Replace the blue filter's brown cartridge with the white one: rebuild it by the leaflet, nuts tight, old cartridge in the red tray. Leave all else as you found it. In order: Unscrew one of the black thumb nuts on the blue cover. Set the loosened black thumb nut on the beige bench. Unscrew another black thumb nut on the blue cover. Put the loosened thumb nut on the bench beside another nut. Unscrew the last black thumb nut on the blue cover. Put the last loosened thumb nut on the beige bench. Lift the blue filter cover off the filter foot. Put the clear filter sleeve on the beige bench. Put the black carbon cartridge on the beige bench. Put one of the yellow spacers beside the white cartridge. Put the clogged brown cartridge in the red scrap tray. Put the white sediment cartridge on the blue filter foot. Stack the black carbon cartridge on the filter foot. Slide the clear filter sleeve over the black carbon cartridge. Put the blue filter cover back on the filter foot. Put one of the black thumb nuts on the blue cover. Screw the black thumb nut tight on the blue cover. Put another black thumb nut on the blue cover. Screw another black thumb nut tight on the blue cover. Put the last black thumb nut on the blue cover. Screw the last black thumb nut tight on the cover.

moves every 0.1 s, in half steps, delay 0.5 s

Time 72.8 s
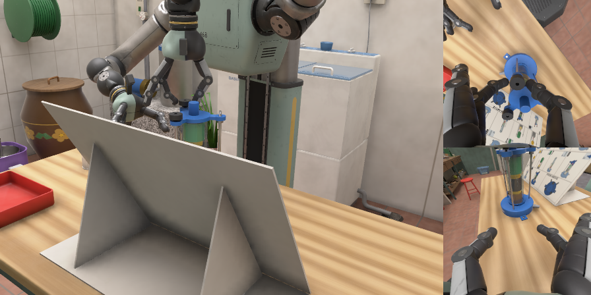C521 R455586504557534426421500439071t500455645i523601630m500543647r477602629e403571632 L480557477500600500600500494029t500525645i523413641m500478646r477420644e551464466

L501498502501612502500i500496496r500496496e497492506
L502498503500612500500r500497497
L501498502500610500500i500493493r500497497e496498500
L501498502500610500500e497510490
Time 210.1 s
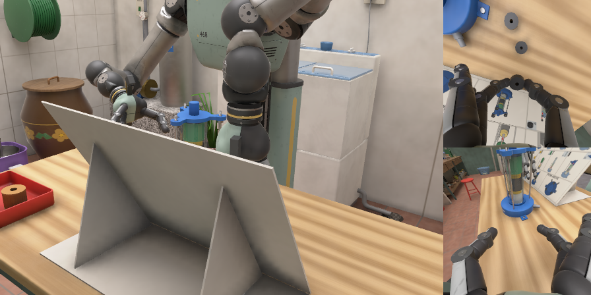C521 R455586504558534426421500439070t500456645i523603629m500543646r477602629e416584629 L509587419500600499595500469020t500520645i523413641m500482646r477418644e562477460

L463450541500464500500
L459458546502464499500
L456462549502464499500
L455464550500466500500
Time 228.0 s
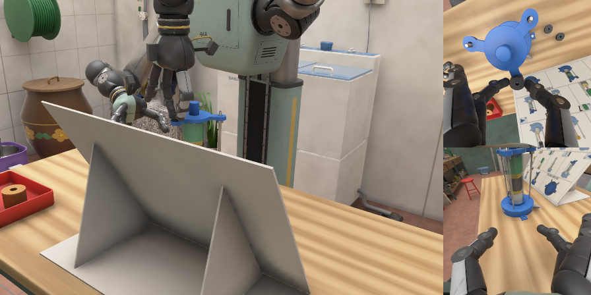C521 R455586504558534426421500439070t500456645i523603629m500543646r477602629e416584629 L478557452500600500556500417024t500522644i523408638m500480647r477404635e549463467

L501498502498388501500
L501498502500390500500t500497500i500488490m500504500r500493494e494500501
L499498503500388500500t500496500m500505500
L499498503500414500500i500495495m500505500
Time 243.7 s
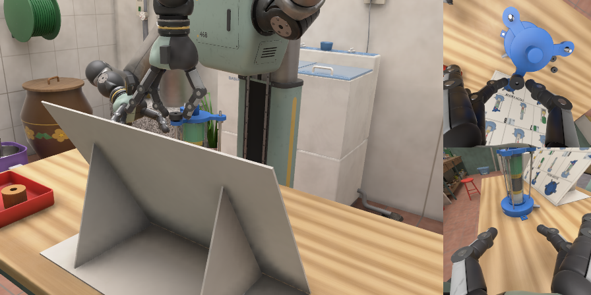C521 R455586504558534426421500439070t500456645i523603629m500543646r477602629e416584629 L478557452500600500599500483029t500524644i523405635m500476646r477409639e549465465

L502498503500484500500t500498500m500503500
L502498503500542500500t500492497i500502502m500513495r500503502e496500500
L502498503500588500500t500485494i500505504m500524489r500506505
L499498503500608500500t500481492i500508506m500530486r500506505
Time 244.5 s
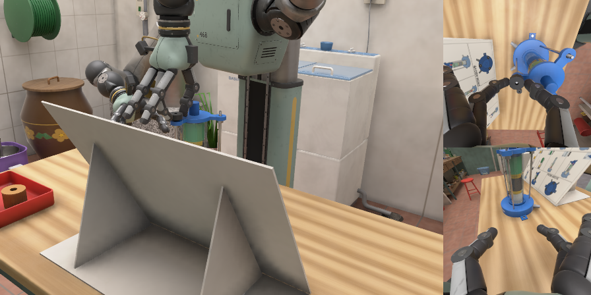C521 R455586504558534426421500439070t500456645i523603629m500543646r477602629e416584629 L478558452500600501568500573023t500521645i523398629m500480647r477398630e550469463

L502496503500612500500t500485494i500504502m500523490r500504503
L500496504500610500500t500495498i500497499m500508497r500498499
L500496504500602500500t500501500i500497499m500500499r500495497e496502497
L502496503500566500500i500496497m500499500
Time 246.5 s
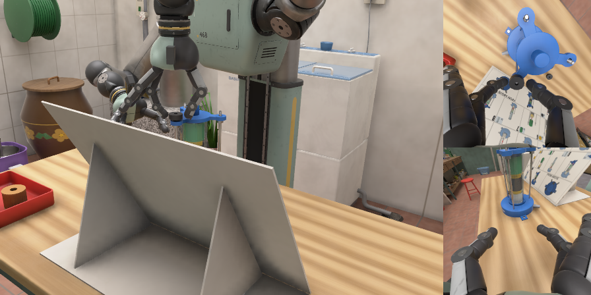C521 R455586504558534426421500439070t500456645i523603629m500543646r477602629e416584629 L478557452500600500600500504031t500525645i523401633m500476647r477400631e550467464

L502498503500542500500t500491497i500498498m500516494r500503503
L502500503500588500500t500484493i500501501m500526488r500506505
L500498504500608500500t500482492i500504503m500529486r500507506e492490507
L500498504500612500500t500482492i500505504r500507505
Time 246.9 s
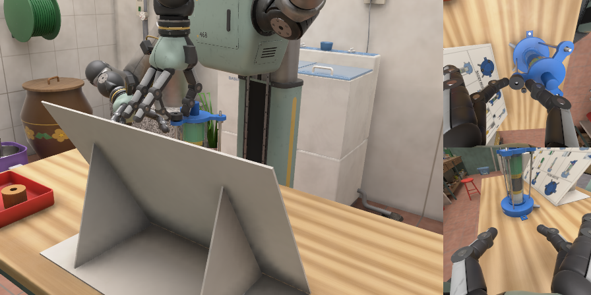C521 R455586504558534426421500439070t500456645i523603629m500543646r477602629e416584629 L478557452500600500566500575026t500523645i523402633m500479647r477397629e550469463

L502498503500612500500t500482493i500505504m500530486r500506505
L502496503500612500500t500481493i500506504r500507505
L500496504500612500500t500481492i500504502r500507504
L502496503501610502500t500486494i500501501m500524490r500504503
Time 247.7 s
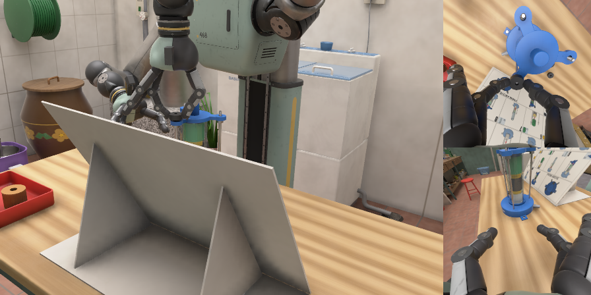C521 R455586504558534426421500439070t500456645i523603629m500543646r477602629e416584629 L478558452500600500598500479020t500519644i523409638m500482646r477407637e549464466

L499498503500458500500t500501500
L499498503499414498500t500503500m500497500
L501498502499392498500
L501498502498388501500t500502499
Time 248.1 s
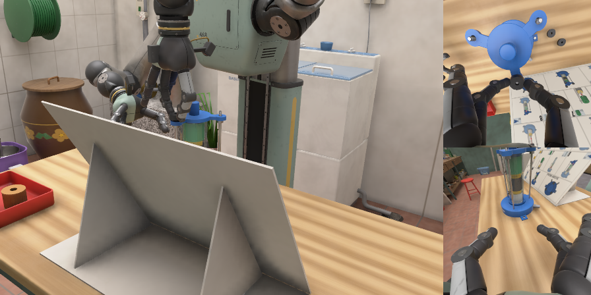C521 R455586504558534426421500439070t500456645i523603629m500543646r477602629e416584629 L478558452500600500552500415022t500521644i523409639m500481646r477408638e549463467

L501498502498388501500r500499499
L501498502500390500500t500501500i500495496m500499500r500495496
L501498502500390500500t500501501i500492494m500499500r500496497
L499498503500388500500i500489491m500501500r500490492
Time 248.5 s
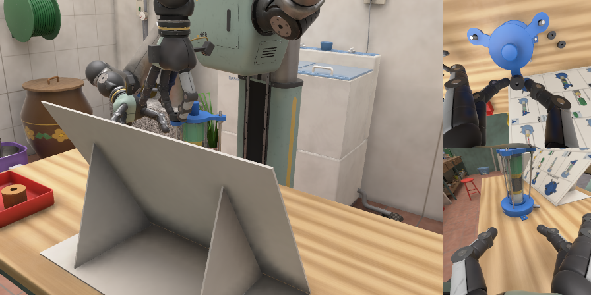C521 R455586504558534426421500439070t500456645i523603629m500543646r477602629e416584629 L478558452500600500570500429026t500523645i523409639m500479646r477407637e549464466

L502498503500388500500t500497501m500505500e494498501
L502498503500398500500t500496500
L502498503500436500500t500495500m500505500
L501500502500476500500t500498500m500501500
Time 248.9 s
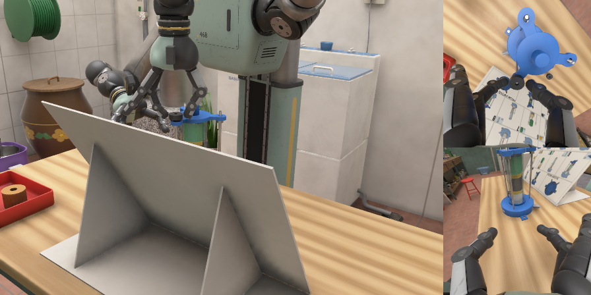C521 R455586504558534426421500439070t500456645i523603629m500543646r477602629e416584629 L478558452500600500600500504030t500525644i523409638m500477646r477407637e550467464

L501498502t500495499i500499499m500510497r500500499
Lt500487495i500502502m500522491r500502502
L502498503500504500500t500480491i500505504m500532484r500505504
L502498503500524500500t500480491i500507506m500532484r500506505
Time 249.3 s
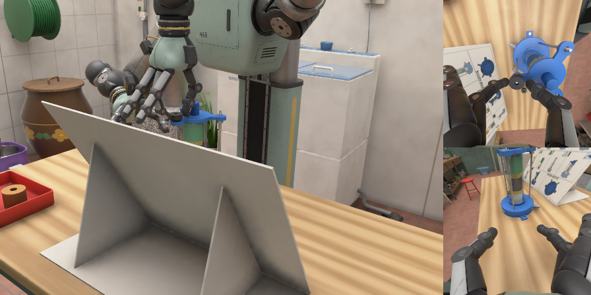C521 R455586504558534426421500439070t500456645i523603629m500543646r477602629e416584629 L478557452500600500566500575027t500523645i523400631m500479647r477399631e550467464

L502496503500544500500t500480491i500508506r500507505
L502496503500554500500t500479491i500506505m500533484r500506505
L502496503500556500500i500506504m500534483r500505504
L502496503500556500500r500506504
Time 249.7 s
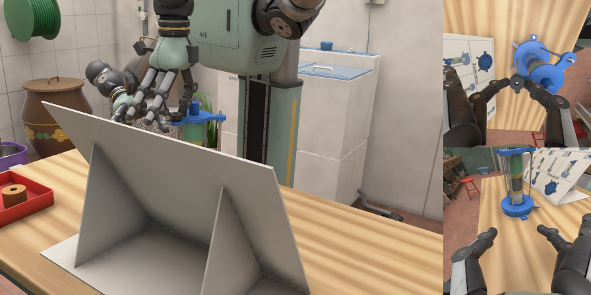C521 R455586504558534426421500439070t500456645i523603629m500543646r477602629e416584629 L478558452500600500558500582023t500521645i523400631m500480647r477401632e550468464

L501496502500554500500i500502501r500503502
L501496502500556500500
L502496503500556500500
L502496503500556500500
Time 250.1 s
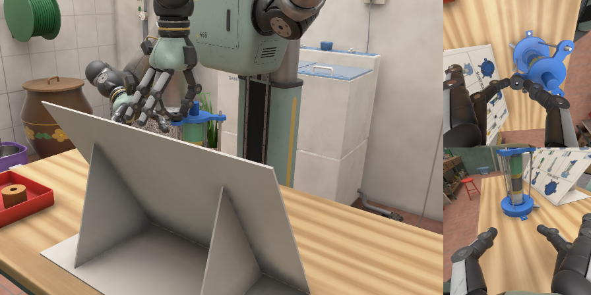C521 R455586504558534426421500439070t500456645i523603629m500543646r477602629e416584629 L478558452500600501577500563020t500520644i523408638m500481646r477408638e550467465

L501496502500556500500m500533484e494498501
L501496502500556500500
L500496500500554500500
L500496500498554501500
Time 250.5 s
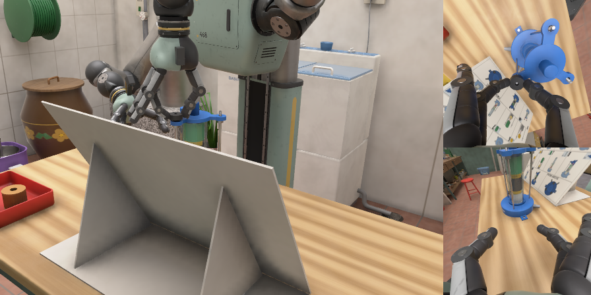C521 R455586504558534426421500439070t500456645i523603629m500543646r477602629e416584629 L478558452500600500596500526020t500520644i523415643m500481646r477414642e549464466

L500496500498556501500t500481492m500530485
L500496500500556500500e495506496
L501498502500556500500m500528487
L501498502500556500500t500482493e496504497
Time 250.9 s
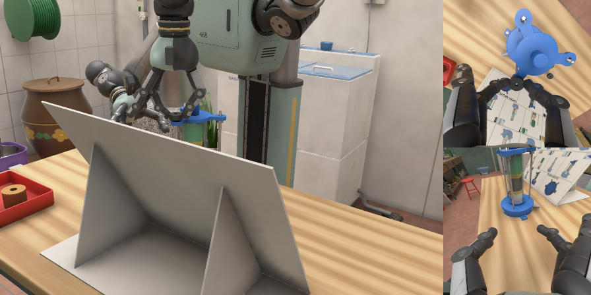C521 R455586504558534426421500439070t500456645i523603629m500543646r477602629e416584629 L478558453500600501599500485020t500520644i523416643m500482646r477414642e549463467

L501496502500554500500m500527487
L501498502500542500500t500483493
L501498502500528500500m500527488
L502498503500522500500
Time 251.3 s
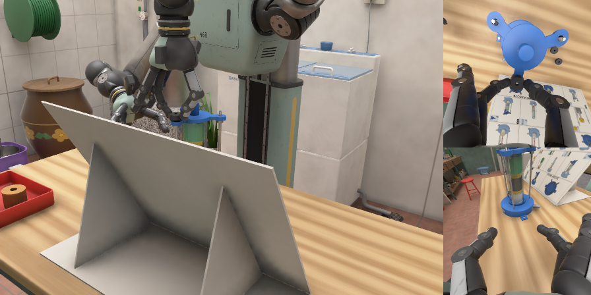C521 R455586504558534426421500439070t500456645i523603629m500543646r477602629e416584629 L478558452500600500585500447019t500520644i523416643m500482646r477414642e549463467

L502498503500520500500
L501498502500492500500
hold
hold
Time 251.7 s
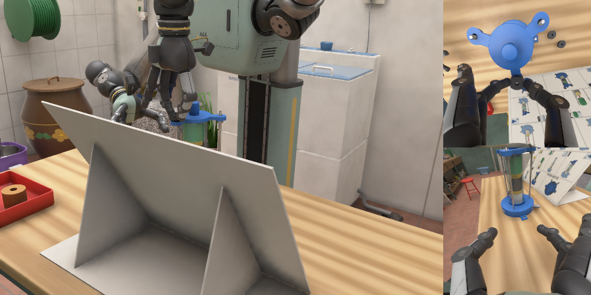C521 R455586504558534426421500439070t500456645i523603629m500543646r477602629e416584629 L478558452500600500561500420019t500520644i523416643m500482646r477414642e549463467

hold
hold
Lt500491497i500498499m500514495r500499499
L501498502500498500500t500499500i500499500m500501500r500499500
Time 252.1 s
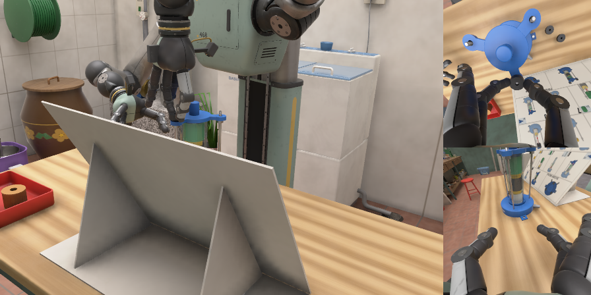C521 R455586504558534426421500439070t500456645i523603629m500543646r477602629e416584629 L478558452500600500555501417020t500520644i523416643m500482646r477414642e549462468

Lt500501500m500499500
hold
L501492502500502500500t500501500i500501500
L501484502500504500500t500501500i500499500m500499500
L511472499500498500500t500505500i500497498m500495500r500497498
L521466493498490501500t500506500i500489493m500494500r500490493
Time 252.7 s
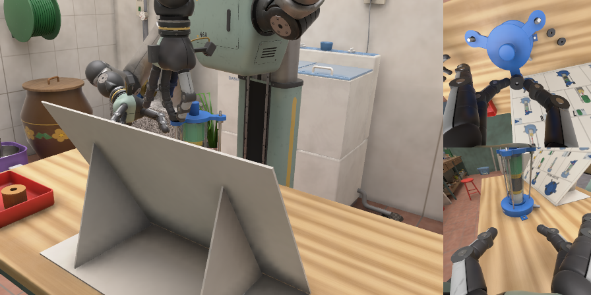C521 R455586504558534426421500439070t500456645i523603629m500543646r477602629e416584629 L478558452500600501559501419022t500520644i523415643m500481647r477415643e549462468

L539464480498482501500i500489492m500495500r500489492
L556468469499474498500i500490493m500498500r500490492
L568478462499466498500i500495496r500492493
L577488457500462500500i500495496r500494495e551502509
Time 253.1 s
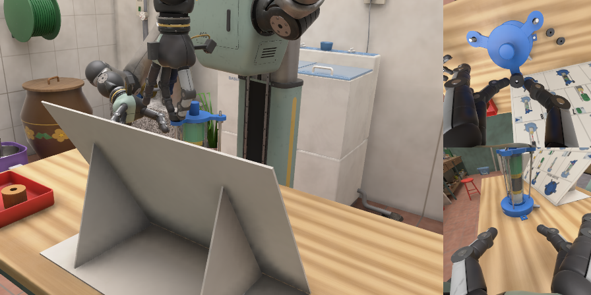C521 R455586504558534426421500439070t500456645i523603629m500543646r477602629e416584629 L478556452500600501557501418024t500522644i523415643m500479647r477414641e549462468

L579498456500462500500e547494515
L576506460499462498500i500496497e540496514
L564522467499462498500i500496497e532512500
L552542474499462498500i500496497e522518495
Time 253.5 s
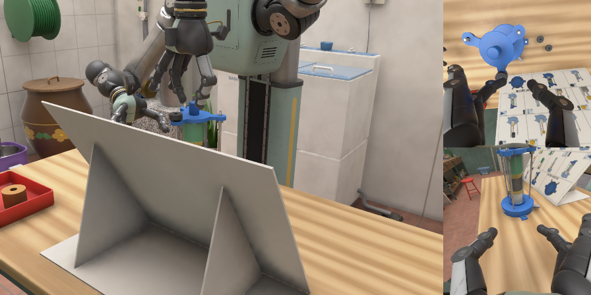C521 R455586504558534426421500439070t500456645i523603629m500543646r477602629e416584629 L487549447499600500570500428035t500527644i523406636m500474647r477403634e557460470

L535564481499462498500i500496496e510520490
L524578489499462498500e504532479
L519588494499460498500e504544470
L518590495498460501500
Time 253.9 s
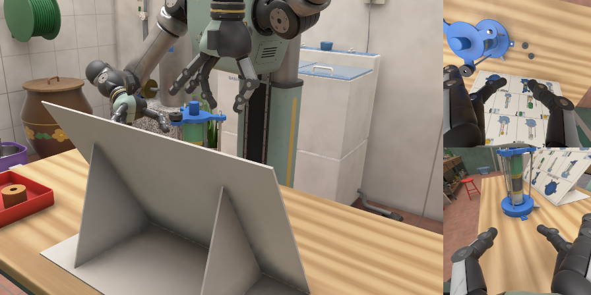C521 R455586504558534426421500439070t500456645i523603629m500543646r477602629e416584629 L504549437499600500587501451035t500527644i523402633m500474647r477398629e568461472

L517590493498462501500
L515588494498464501500
L513582495498468501500
L510572497500474500500
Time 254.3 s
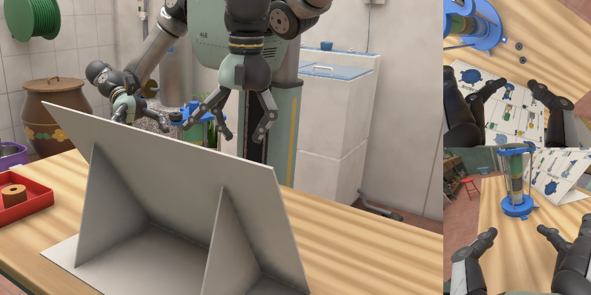C521 R455586504558534426421500439070t500456645i523603629m500543646r477602629e416584629 L511564433500600500598500478035t500527644i523398630m500474647r477398629e572466470

L506556499500484500500
L504538500498492501500
L504524503
L502512503
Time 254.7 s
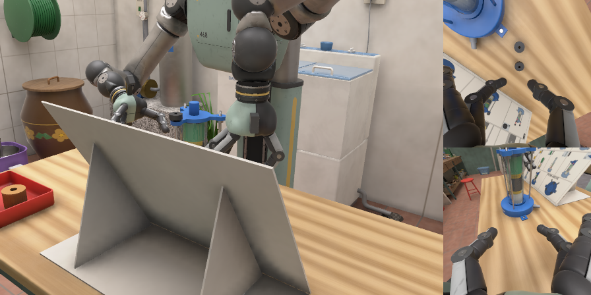C521 R455586504558534426421500439070t500456645i523603629m500543646r477602629e416584629 L514584431500600500600500507035t500527644i523397629m500474647r477398629e573477463

hold
hold
L499498503
hold
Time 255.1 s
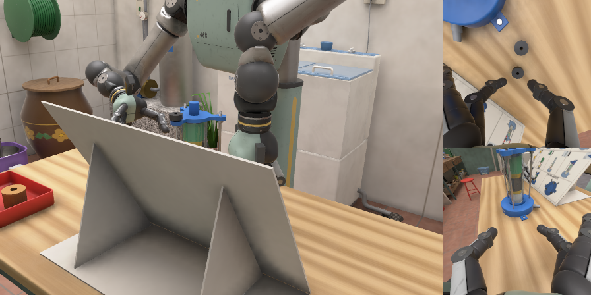C521 R455586504558534426421500439070t500456645i523603629m500543646r477602629e416584629 L516596430500600500598500518035t500527644i523397629m500474647r477398629e572483460

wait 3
L502508503
L502520503
L502528503
L501528502t500499501m500502500
L502522503t500496501m500505500
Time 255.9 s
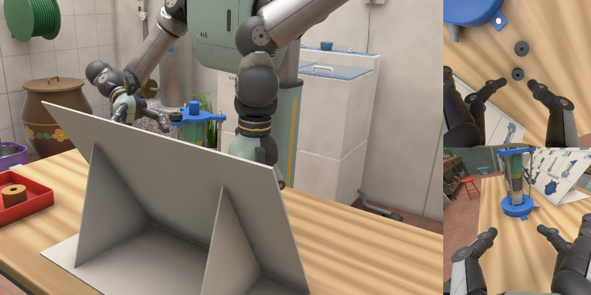C521 R455586504558534426421500439070t500456645i523603629m500543646r477602629e416584629 L515597430500600500598500518035t500527644i523397629m500474647r477398629e571484460

L500512504t500496500m500505500
L499504503t500495500m500505500
L501500502t500494500m500505500
Lm500504500
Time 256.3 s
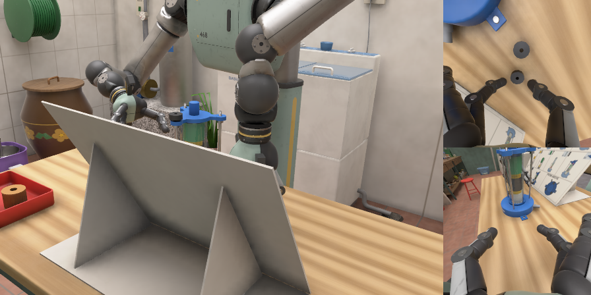C521 R455586504558534426421500439070t500456645i523603629m500543646r477602629e416584629 L516601430500600500598500518035t500527644i523397629m500474647r477398629e570486459

Lt500496499i500501501m500506498
Lt500493497i500504504m500513495r500503503
Lt500488495i500506505m500520492r500506505
L499492503i500506505r500506505
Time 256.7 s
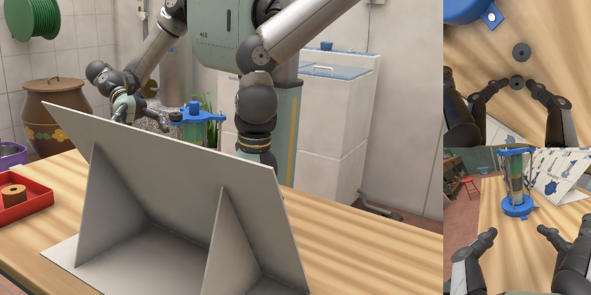C521 R455586504558534426421500439070t500456645i523603629m500543646r477602629e416584629 L516605430500600500598500518027t500524645i523397629m500479647r477398629e569487458

L499484503t500488496i500506505m500519493r500506505
L498466505500498500500i500506505r500506505
L494450510500496500500i500507505r500506505
L489430517500492500500i500506504r500506504
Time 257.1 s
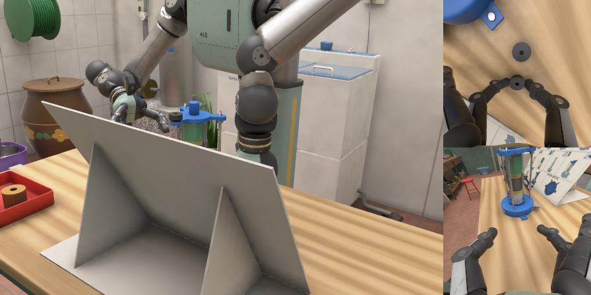C521 R455586504558534426421500439070t500456645i523603629m500543646r477602629e416584629 L516605430500600500598500518022t500521645i523398630m500481646r477398630e570487458

L483416523499490498500
L480406530499488498500i500505503
L476400531500486500500
L477400533502484499500i500505503r500497498
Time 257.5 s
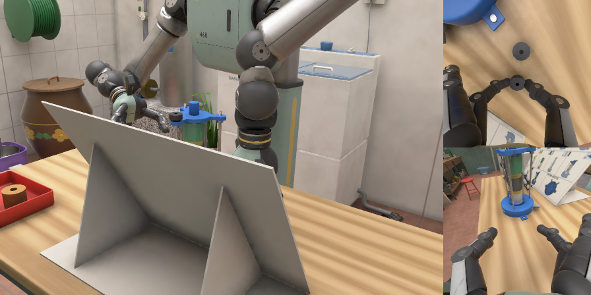C521 R455586504558534426421500439070t500456645i523603629m500543646r477602629e416584629 L516602430500600500598500518020t500520645i523405636m500482646r477405636e571486459

L477402533502484499500
L476400534500484500500
L476400534500484500500e482434537
L474404535502484499500e474430540
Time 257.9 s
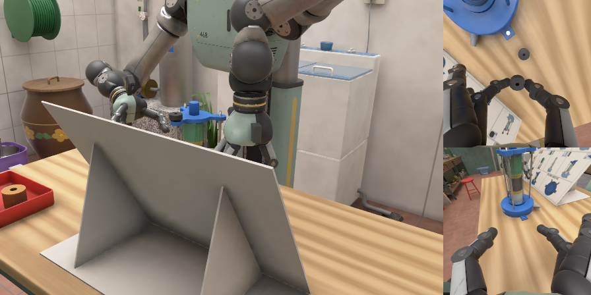C521 R455586504558534426421500439070t500456645i523603629m500543646r477602629e416584629 L512585435500600499597500525020t500520645i523411640m500482646r477414642e574479462

L470410540501484497500i500502501
L462432551500484500500
L456452561500484500500
L449474572500484500500
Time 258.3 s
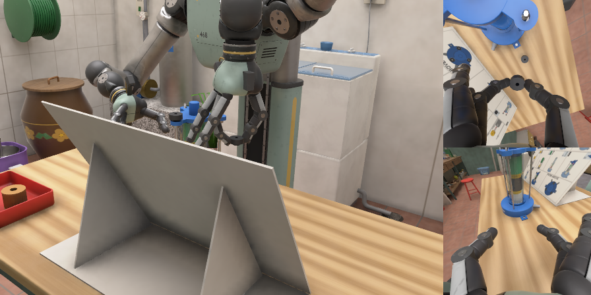C521 R455586504558534426421500439070t500456645i523603629m500543646r477602629e416584629 L507564441500600499593501536020t500520645i523416643m500482646r477415642e574470468

L440490581500486500500e455488497
L439504580502486499500e451496490
L444514572503484501500
L459524557501486502500
